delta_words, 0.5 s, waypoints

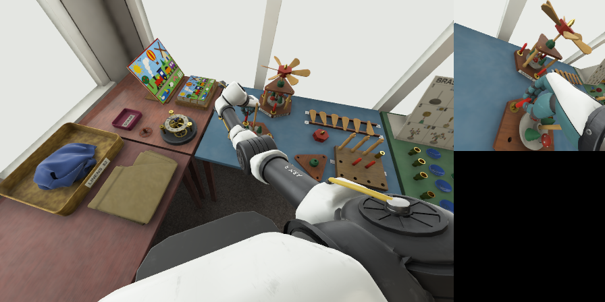R 101 628 644, 1 100 5, 75 -4 66, 3, tips 14 37 124, 23 56 125, 6 56 125, -10 43 56, -22 42 50. Base. Camera 732, 0 84 55, 100 0 0

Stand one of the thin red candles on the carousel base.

R right 1 down 2 near 1 tipaway 0 close 3t501518493i498491497m500491495r500499500l500500500 B500500500
